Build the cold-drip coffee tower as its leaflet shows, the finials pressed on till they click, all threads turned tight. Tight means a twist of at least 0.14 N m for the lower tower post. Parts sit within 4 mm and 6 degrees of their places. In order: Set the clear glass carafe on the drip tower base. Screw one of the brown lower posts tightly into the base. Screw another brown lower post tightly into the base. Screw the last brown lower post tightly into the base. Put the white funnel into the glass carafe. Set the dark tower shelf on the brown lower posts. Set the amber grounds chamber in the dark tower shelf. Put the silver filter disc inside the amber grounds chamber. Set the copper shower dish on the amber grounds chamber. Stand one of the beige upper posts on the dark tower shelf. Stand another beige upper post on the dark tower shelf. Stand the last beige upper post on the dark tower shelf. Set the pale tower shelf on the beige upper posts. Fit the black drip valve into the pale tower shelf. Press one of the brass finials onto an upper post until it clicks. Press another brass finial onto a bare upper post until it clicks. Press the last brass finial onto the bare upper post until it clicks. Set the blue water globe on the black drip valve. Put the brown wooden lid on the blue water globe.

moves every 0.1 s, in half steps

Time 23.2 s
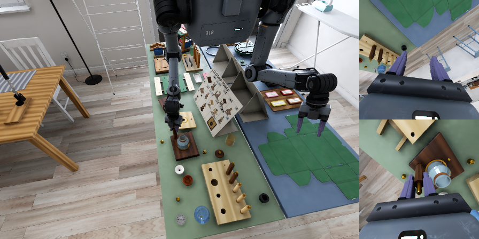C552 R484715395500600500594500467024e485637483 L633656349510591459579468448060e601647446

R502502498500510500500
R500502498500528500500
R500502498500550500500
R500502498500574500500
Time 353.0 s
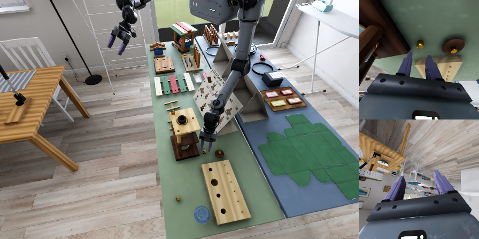C552 R393631486444571456579529447073e422596589 L531732370489591459597500474036e584648462

hold
hold
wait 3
L497498501
hold
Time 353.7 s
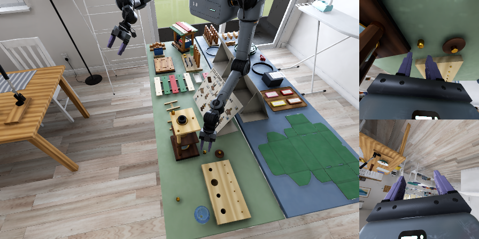C552 R393631486444571456579529447073e422596589 L531732370489591459597500474036e583648462

hold
hold
L502506501
L501512503502500501500
L501522503
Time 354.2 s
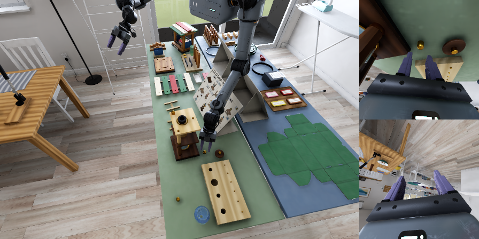C552 R393631486444571456579529447073e422596589 L531733370489591459597500474036e583648462

L501532503
L501536503
L500534500499500502500
L500526500
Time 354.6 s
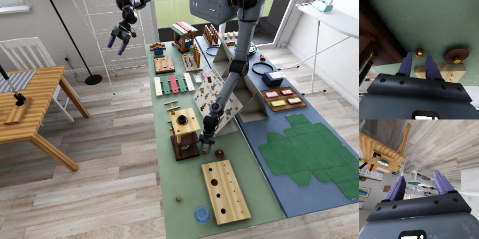C552 R393631486444571456579529447073e422596589 L531741371489591459597501474036e580647459

L499516502
hold
hold
hold
hold
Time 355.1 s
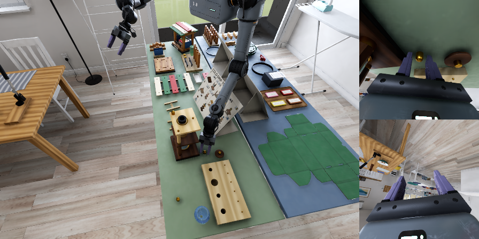C552 R393631486444571456579529447073e422596589 L531743371488591459597501474036e580647459

L500500500500500500464
hold
hold
hold
hold
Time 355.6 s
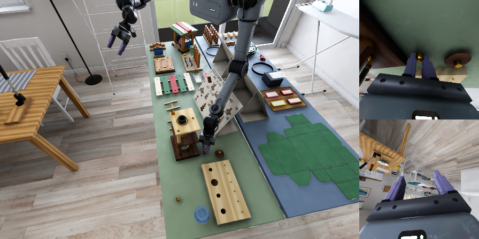C552 R393631486444571456579529447073e422596589 L531743371488591459597501474019e580647459

hold
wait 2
L500488500
L500472500
L500450500
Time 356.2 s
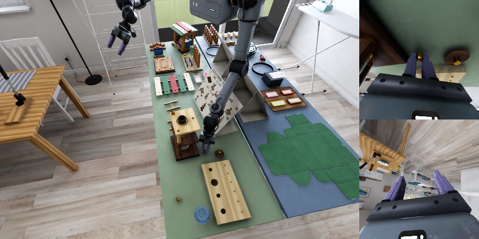C552 R393631486444571456579529447073e422596589 L531740371488591459597501474019e581647460

L501430498500498500500
L501420498500496500500
L500416500500496500500
L500412500501494498500
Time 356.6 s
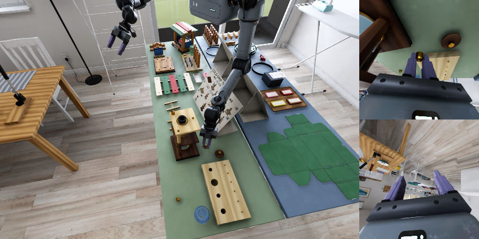C552 R393631486445571456579529447073e422596589 L531723371489591459597501476019e586648465

L501412498501494498500
L499414497500494500500
L501414498500492500500
L501412498500490500500
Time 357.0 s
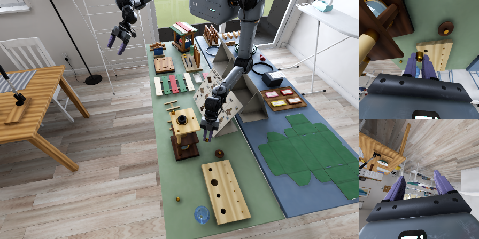C552 R393631486445571456579529447073e422596589 L531703371492591459598501481019e589648467

L498412499500490500500
L492414506501492498500
L484414511501492498500
L474412517500490500500
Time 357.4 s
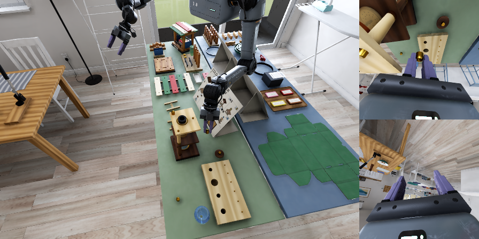C552 R393631486444571456579529447073e422596589 L529683372495591458599500488019e593646461

L465412522500490500500
L462414527500492500500
L458416531500492500500e493482439
L456430532501494498500
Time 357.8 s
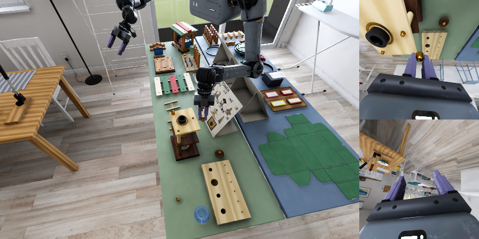C552 R393631486444571456579529447073e422596589 L521664378498591458600500495019e595642447

L456448530501494498500
L462474525502494501500
L467500523502496501500
L477528518500498500500
